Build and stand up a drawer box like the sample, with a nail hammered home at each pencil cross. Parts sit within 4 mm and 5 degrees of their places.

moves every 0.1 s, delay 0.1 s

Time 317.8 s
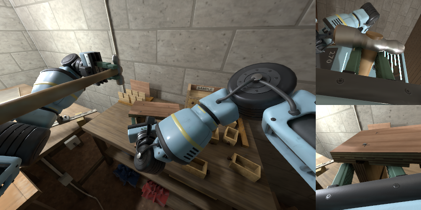C534 R475576346473500596596501527050e549527304 L462529342592500460501400503025e408557292 E496535

R506510478e494503500 L495500503500488499500
R508512468499500499500e493503500 L494500505500485499500
R508523467495500498500e493510501 L493501506500483500500
R507537472490500497500 L493503506499482500500
R504545485487500496500 L492500506500482500500
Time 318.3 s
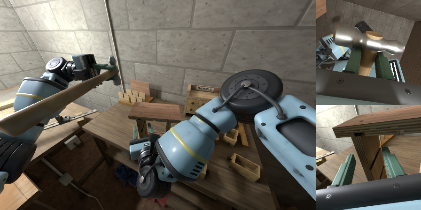C534 R479587333472508596596501528050e547532305 L459530345599500487500400502025e396568285 E496535

R502550494485501496500 L492501507500482500500
R501545499487501496500 L492500507500482499500
R500539499488500497500e500516502 L492501507500482499500
R500530499490499498500e500510501 L491501506500482500500e478508481
R500522499493500498500 L491501506500482500500e478504480
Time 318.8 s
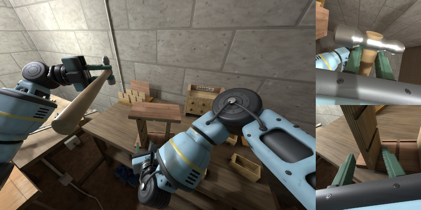C534 R480609331474531591596501527050e547542306 L455531348598500522500400502025e385574275 E496535

R500511500 L490499506500481499500
L490502507500482500500
L490501506500482500500
L490500506500482499500
L490501505500482499500
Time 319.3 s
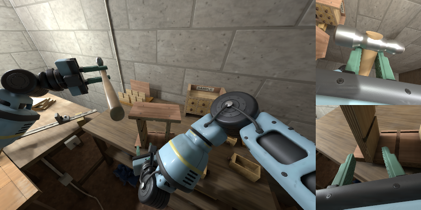C534 R480612331475534591596500527050e546544306 L449532352584500554499400501025e374574265 E496535

L490501505500482500500
L490501505500482500500
L490501505500483500500
L490502505500483500500
L490505507500482500500e507516502
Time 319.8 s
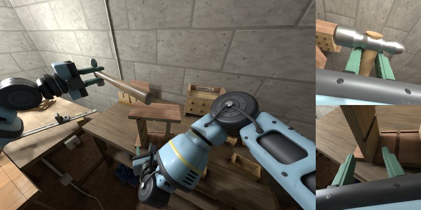C534 R480612331475534591596500527050e546544306 L443533355561500579500400500025e368570258 E496535

L489508509500482501500e513525506
L489510510501482501500e516525508
L489511510501481502500
L490513510501481502500
L490512510501482502500
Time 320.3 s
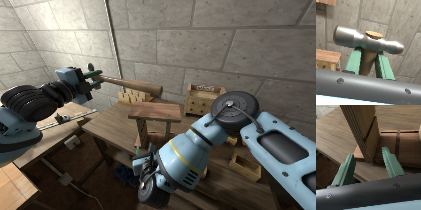C534 R480612331475534591596500527050e547544306 L438539360531500595503400499025e376582262 E496535

L489513510500482503500
L489513509500482503500
L490513509501481503500
L490513509501481503500
L491512508500483502500
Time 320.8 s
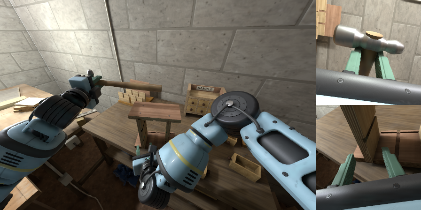C534 R480612331475534591596500527050e546544306 L432546364497500600509400500025e388591268 E496535

L494508504500489501500
L498503501
hold
hold
L496511503499493502500
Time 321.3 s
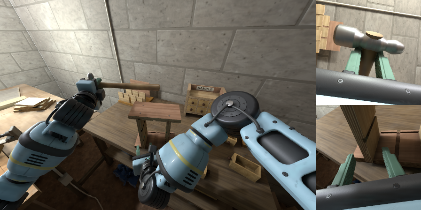C534 R480612331475534591596500527050e547544306 L431548366487500599510401501025e391592269 E496535

L492525506497486504500
L493540507494487506500
L493549506491490506500
L493554504489493506500
L494554503489494506500
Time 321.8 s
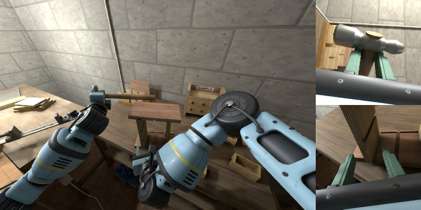C534 R480612331475534591596500527050e547544306 L426573369466511593520404519025e397599268 E496535

L495554503488494506500
L496552503488494505500
L497546502486494500500
L497536501485494496500
L498526500485495492500
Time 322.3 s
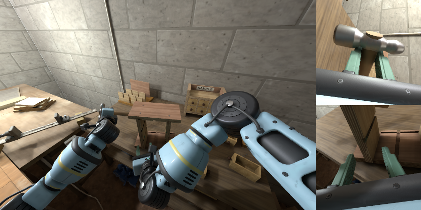C534 R480612331475534591596500527050e547544306 L424596370456531584520412542025e402603267 E496535

L499518499486495490500
L500513499486495489500
L501514499486495489500
L500514498486494490500
L500513498486495490500
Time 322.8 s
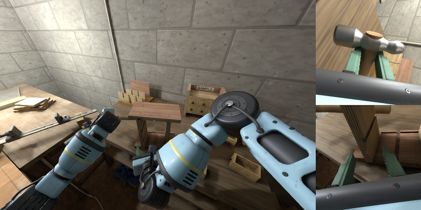C534 R480612331475534591596500527050e546544306 L423606369457560568498425566025e409601272 E496535

L501513498486495489500
L501514498485496489500
L502512498485497490500
L501512498485497490500
L502512498485497490500
